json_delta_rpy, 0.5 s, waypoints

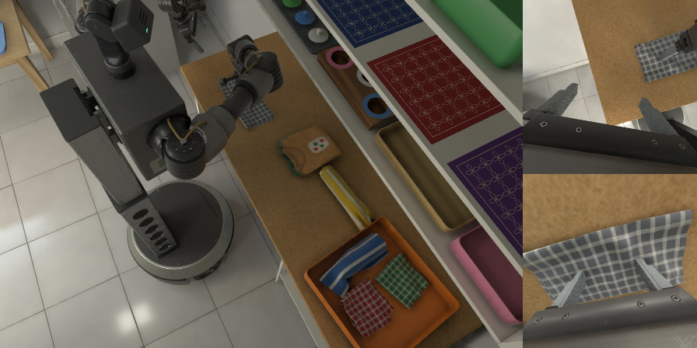R 478 82 858, 2 0 -100, 12 99 1, 90. L 443 341 995, 39 -16 -90, -59 -80 -11, 110. Base. Camera -63 -752 2175, 27 35 -90, 82 -57 2

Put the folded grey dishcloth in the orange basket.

{"right": {"position": {"x": 0.0, "y": -0.6, "z": -6.3}, "rotation": {"roll": -0.5, "pitch": -0.5, "yaw": 0.0}, "grip": 0.82}, "left": {"position": {"x": 0.0, "y": 0.1, "z": 0.0}}}
